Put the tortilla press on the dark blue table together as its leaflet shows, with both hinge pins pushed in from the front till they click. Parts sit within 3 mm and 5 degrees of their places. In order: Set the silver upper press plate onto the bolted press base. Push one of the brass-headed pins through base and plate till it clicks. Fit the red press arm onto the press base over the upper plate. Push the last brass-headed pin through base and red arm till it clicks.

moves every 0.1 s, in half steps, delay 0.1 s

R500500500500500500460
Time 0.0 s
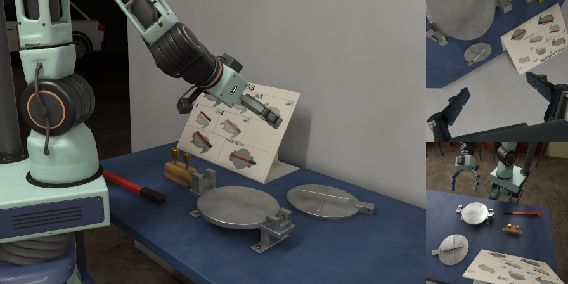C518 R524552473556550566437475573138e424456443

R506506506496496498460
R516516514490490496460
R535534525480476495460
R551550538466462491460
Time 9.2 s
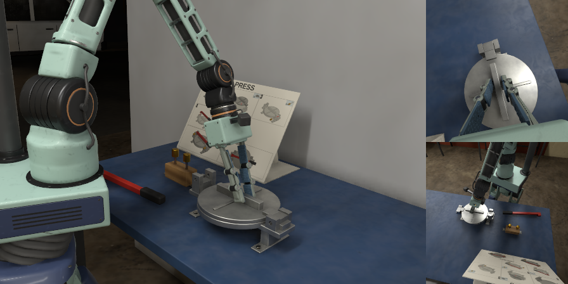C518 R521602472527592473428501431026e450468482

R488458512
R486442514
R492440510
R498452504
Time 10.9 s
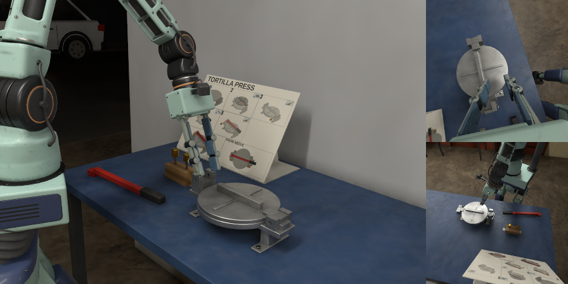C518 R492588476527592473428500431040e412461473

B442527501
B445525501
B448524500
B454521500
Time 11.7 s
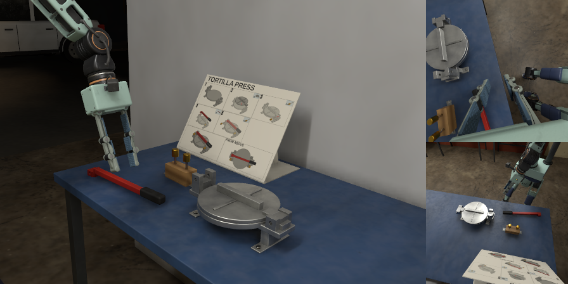C518 R447588479528592473428501430040e370461474

hold
hold
hold
hold
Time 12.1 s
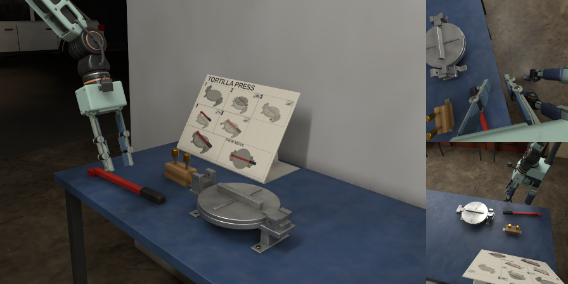C518 R446588479527592473428501430040e369461475

R508500514500494500500
R519500529500488500500
R532498555500476500500
R542494577500462500500
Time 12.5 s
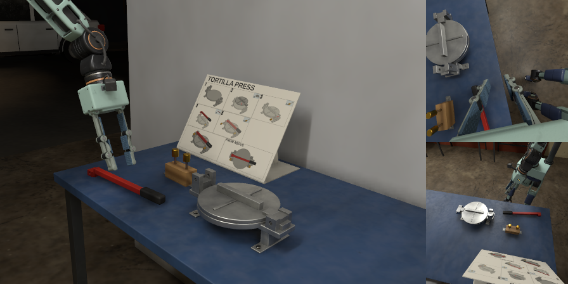C518 R449588483529592475433500426040e371463477

R551492590500452500500
R557490598500446500500
R557492598500442500500
R557494598502438500500
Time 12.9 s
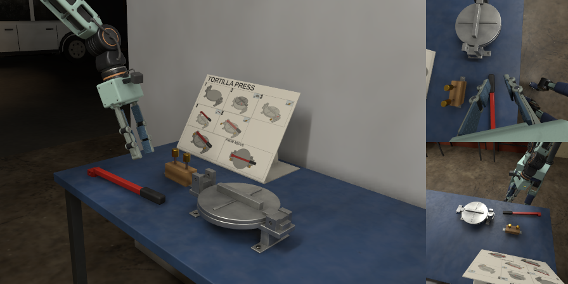C518 R460586504536592486465499406040e377466482

R557498598502434502500
R557502596502434502500
R557514588502438500500
R548524571502444498500
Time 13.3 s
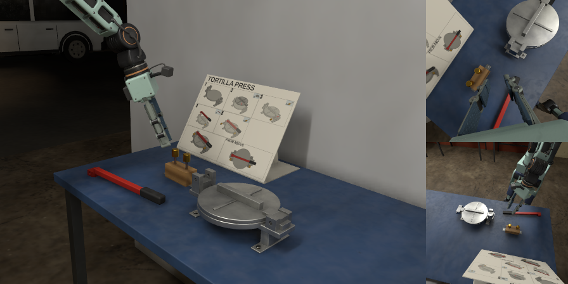C518 R473586525537593504513499401040e389471483

R531524543504462500500
R517518520504480500500
R506510506
hold
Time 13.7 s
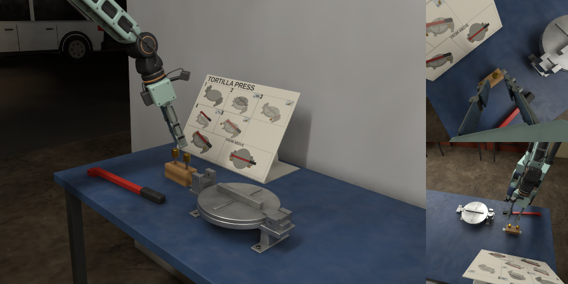C518 R479591533534593514537500407040e397474482

R500500498500498500500
hold
hold
hold
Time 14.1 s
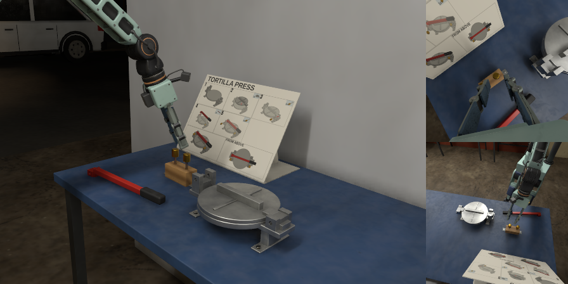C518 R479591533534593514538500407040e397474482

R506514504
R512528508500500500494
R518542509
R518548507500500498500
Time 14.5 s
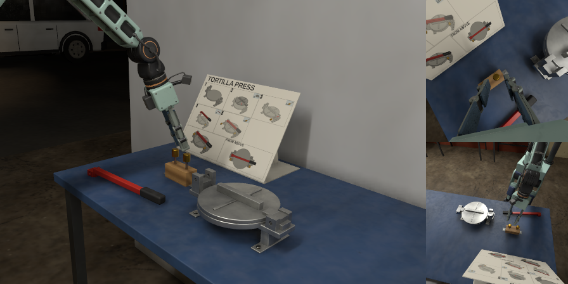C518 R480595534534593514538500407035e400478485

R516540508
R510526506
R504512502
hold
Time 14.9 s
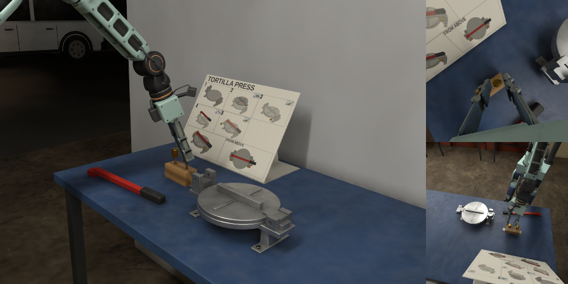C518 R483602536535593514538500407034e403482487

hold
R500500500500500500466
hold
hold
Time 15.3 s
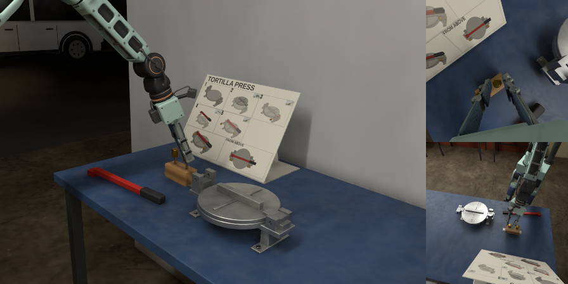C518 R483603536535593514538500407021e403482488

hold
hold
hold
hold
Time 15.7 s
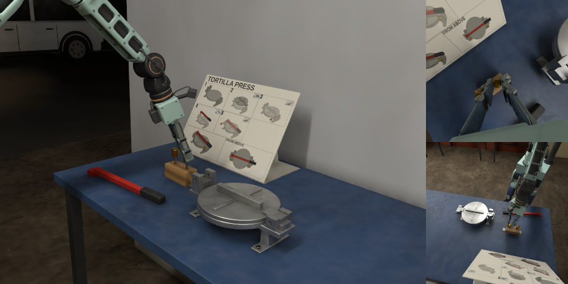C518 R483603536535593514538500407020e403482488

hold
R500490500
R500476500
R500458500
R500442498502502502500
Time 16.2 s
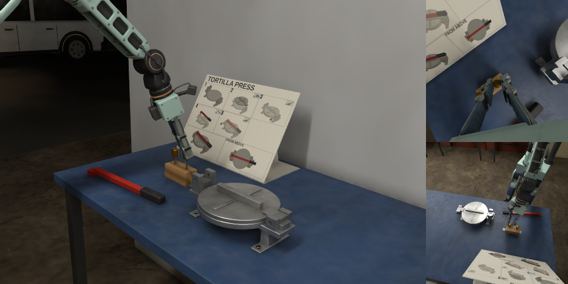C518 R483596536535593514538500407020e402480486

R502426486510514508500
R505420470522526515500
R512434436537540523500
R517458407547552531500
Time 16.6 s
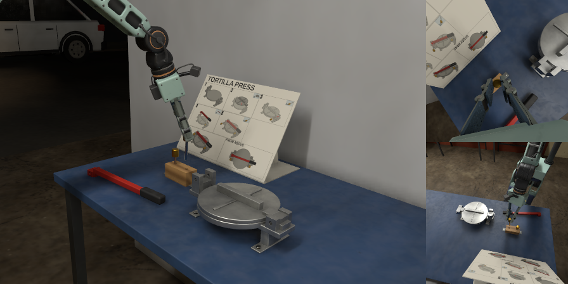C518 R484582528529593523518518403020e400472473

R521478389551556532500
R520490383549556533500
R522500377549556533500
R524508375549556531500
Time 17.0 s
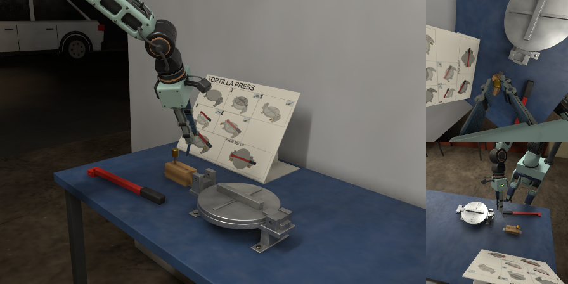C518 R490579500522584549465554423020e404471450

R526514375549556531500
R526516375547556531500
R528520375547554531500
R528524379547554531500
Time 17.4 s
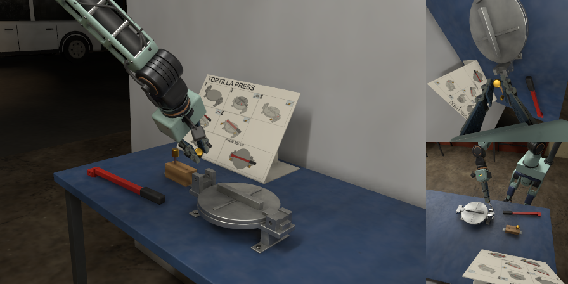C518 R495582476527571565431561462020e409477430

R530528379547556531500
R532532381547556531500
R535538385547556531500
R539544387547558531500
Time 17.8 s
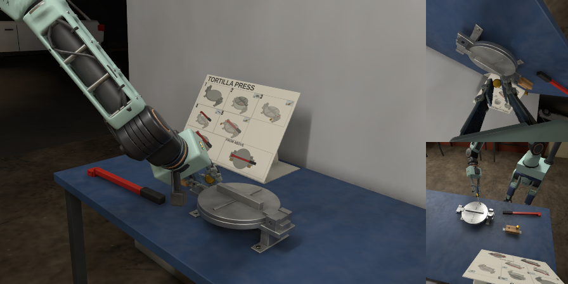C518 R503589449542553574412545517020e414489412

R543554395549558531500
R545562407549558531500
R542562439541550527500
R535554471529538521500
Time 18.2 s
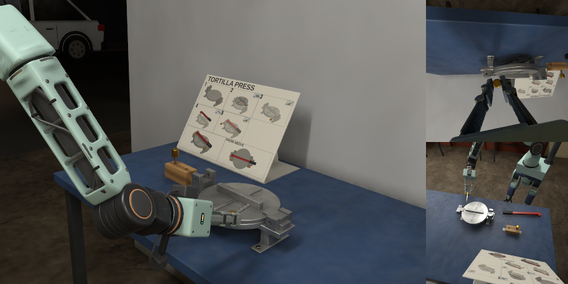C518 R512602429561539569422511562020e418506398

R524540495516524512500
R516526504510514506500
R508512504504506504500
R502502502
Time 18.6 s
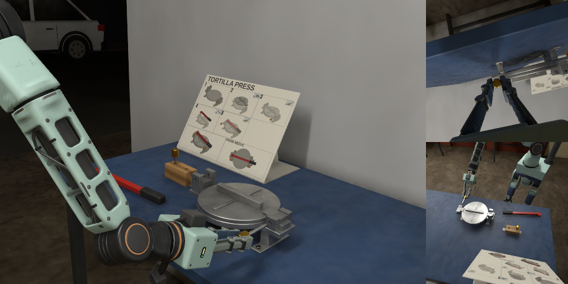C518 R516608429567537565430500572020e420512396

hold
hold
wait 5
R502500500
hold
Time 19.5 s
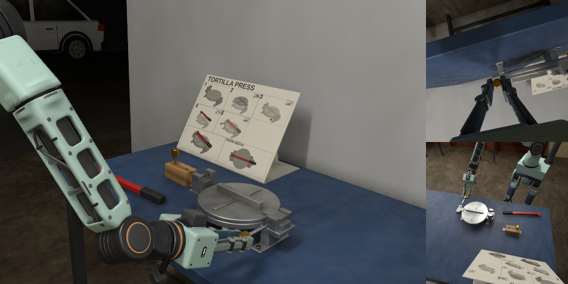C518 R516608429566537565430500572020e420511397

hold
hold
R502500506
R506502512
R512502516
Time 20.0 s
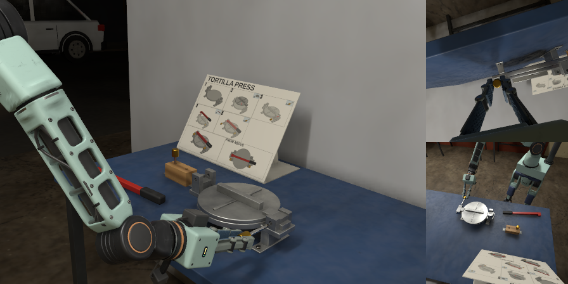C518 R517609430566537565430500572020e420512397

R514500514
R512500512
R510500510
hold
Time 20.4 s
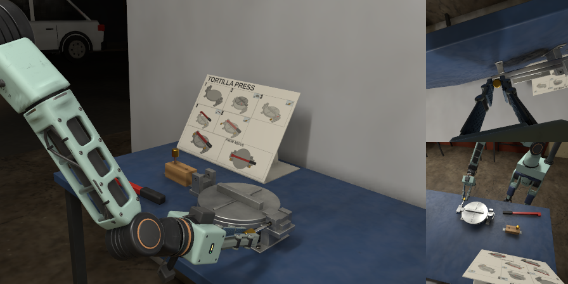C518 R520609433566537565430500572020e422513399

hold
hold
R508498510
R519498519
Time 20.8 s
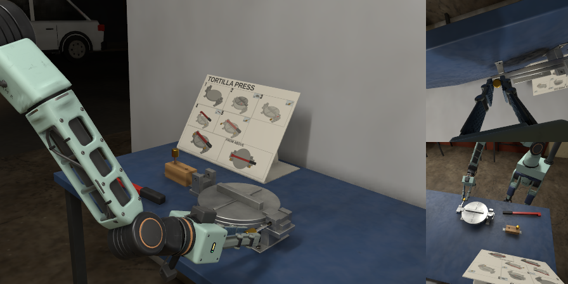C518 R521609434566537565430500572020e422513399

R529500527
R531500529
R533498533
R535498535
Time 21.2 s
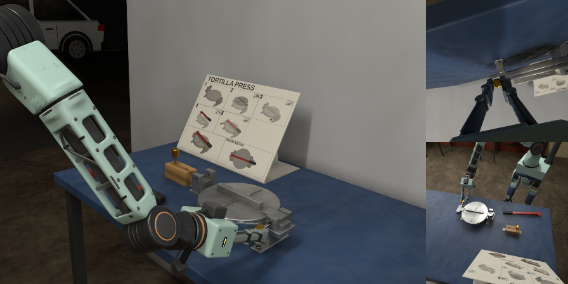C518 R527609439566538565430500572020e425514402

R533498535
R525500525
R519500519
R514500516
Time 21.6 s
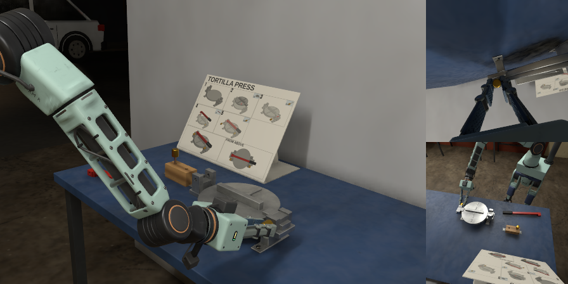C518 R530609443566538565430500572020e427516404

R510500512
hold
R510500512
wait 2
R506500508
R502500502500500500510
R500500502
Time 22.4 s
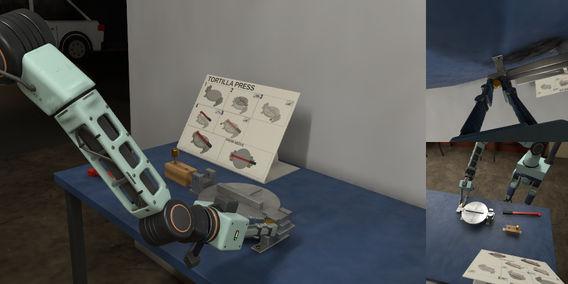C518 R530609443566538565430500572020e427516404

R500500502
hold
R498500496
R492500492
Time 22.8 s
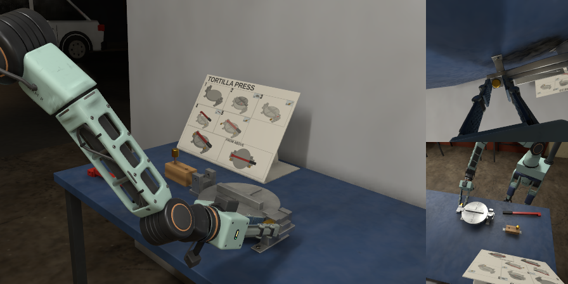C518 R530608443566538565430500572031e427516404

R484498484
R471494473500498502500
R455486471496492504514
R438460498484478512500
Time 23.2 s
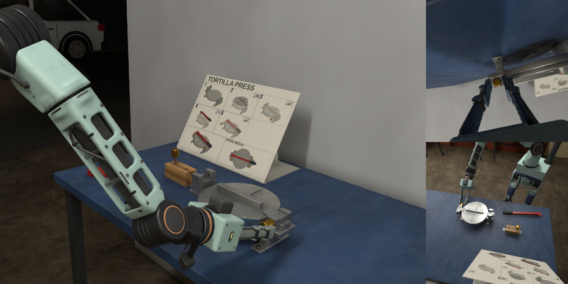C518 R525608439565539565429499571031e424512402

R425438534475462521500
R418440563469454523500
R412458577467452521500
R411470585467454517500
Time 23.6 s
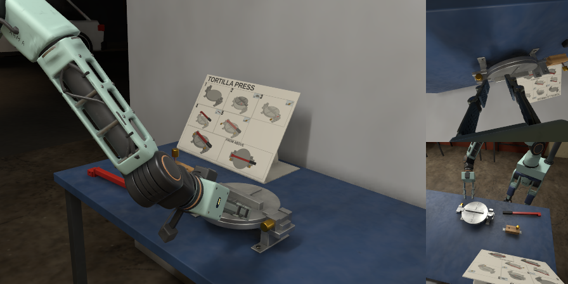C518 R509597447540559570413501549045e420492417

R411476589464454515500
R413480593464454513500
R415486593464456509500
R413490593464456507500
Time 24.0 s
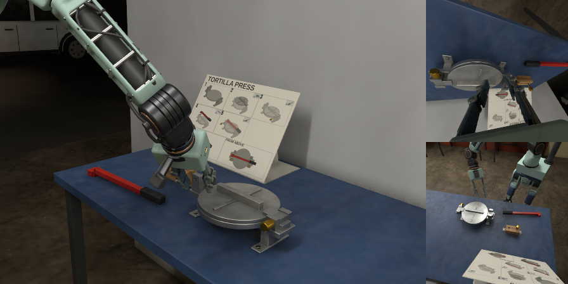C518 R489592466512579560402501518045e413479437

R415492593464458503500
R417496595462456499500
R419500593464456497500
R419502595464458495500
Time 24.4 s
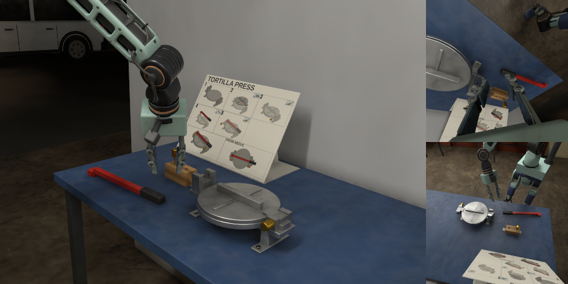C518 R471591486496593537401501486045e404471455

R419506595464458491500
R421512592466456487500
R421518592466454485500
R425524590467456481500
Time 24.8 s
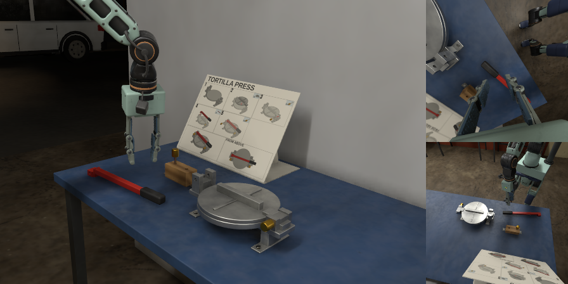C518 R451593509498600506413501451045e393468471

R429534588469454477500
R442544574471458477500
R458550555477464479500
R479544531486474484500
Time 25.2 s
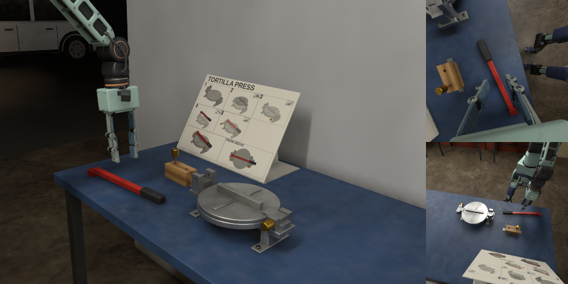C518 R439601524514598487430501428045e385472489

R490532512492484490500
R498516502
hold
hold
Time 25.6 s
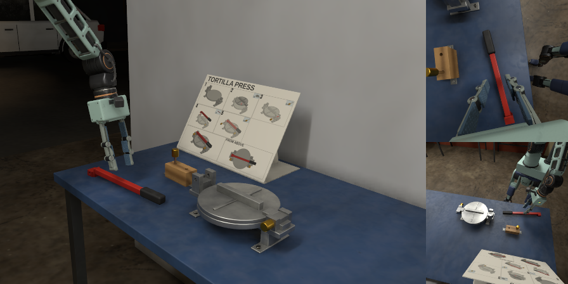C518 R437607527522596484438500421045e383474494

hold
hold
R502514496
R506530494500498500485
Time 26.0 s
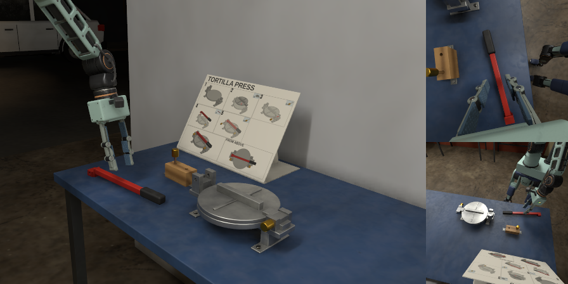C518 R437608526521596484438501422045e384475494

R510544492
R510548490
R508542492
R506528494
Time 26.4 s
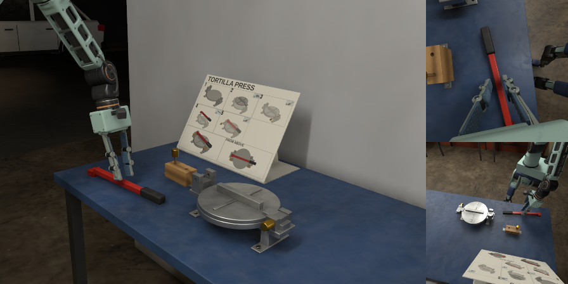C518 R439617524521596484439500421030e387480499

R502512498
R500504500
hold
R500500500500500500470
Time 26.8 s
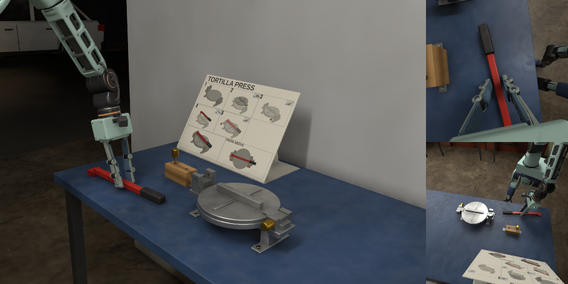C518 R439619524521596484439501421030e388481500

hold
hold
hold
hold
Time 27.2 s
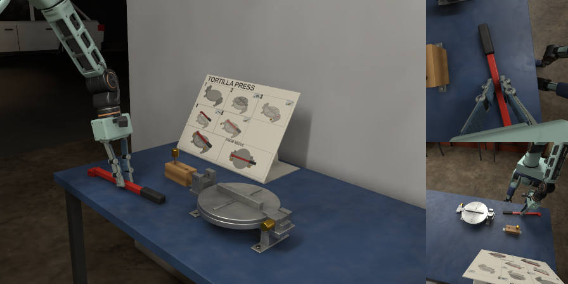C518 R439619524521596484439501421018e388480500

hold
hold
hold
R500490500
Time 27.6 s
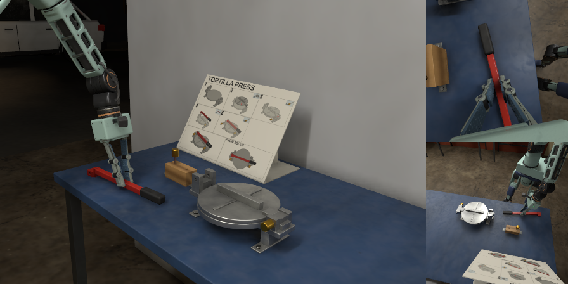C518 R439619524521596484439500421017e388480500

R502476500
R506450496500502500500e495474466
R514424492
R535410479500502500500
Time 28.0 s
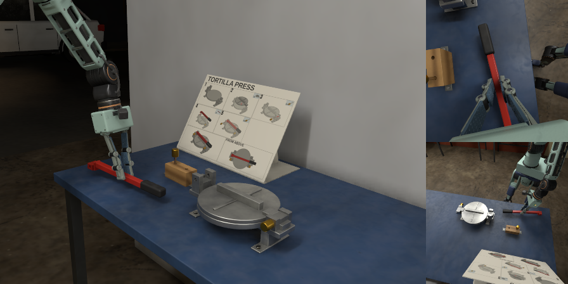C518 R441609523522596484438501421017e386475493

R557412466498504500500
R575422456498504500500
R583434449498504498500
R588444445498504498500
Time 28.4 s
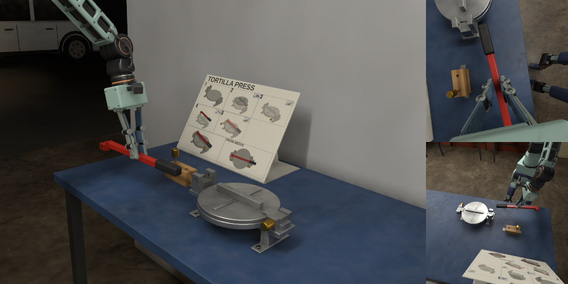C518 R456592514521596483436500423017e388470483

R592454445498504498500
R598460441498504498500
R598466441500504498500
R598472441500504496500
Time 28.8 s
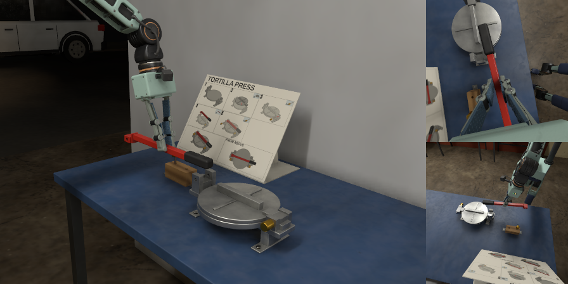C518 R477583501520596482434500425017e396472478

R600478439498504496500
R600486439498506498500
R600494439
R600504439498504496500
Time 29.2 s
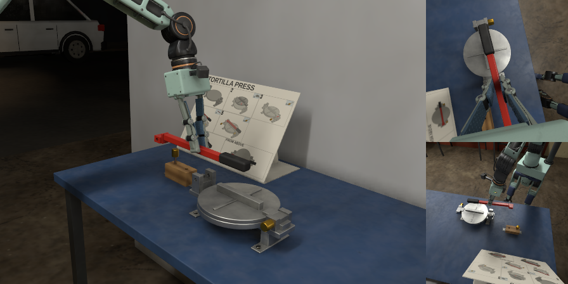C518 R499580488520596480431499428017e409480475

R594516443498504496500
R575528456498504496500
R551536470
R526532485500502496500
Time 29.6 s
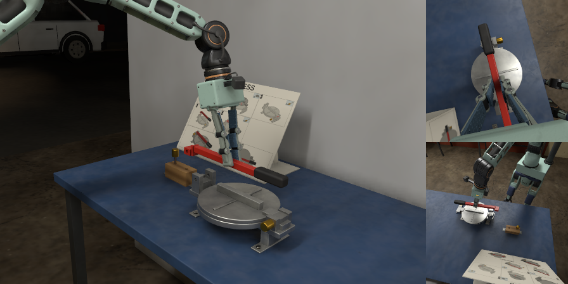C518 R516585477520596478429499430017e421491473

R510522496
R502510500
hold
hold
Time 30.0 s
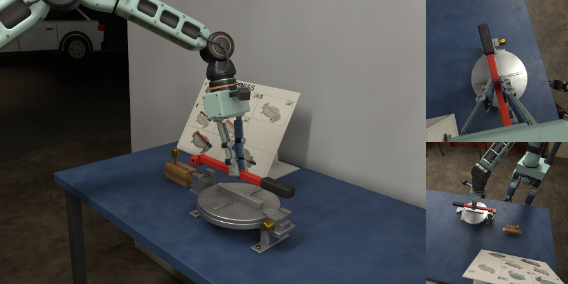C518 R517589477521595479429500430017e422492473

hold
hold
R506502490502500496500
R511504482506500492500
R515506472512500490500
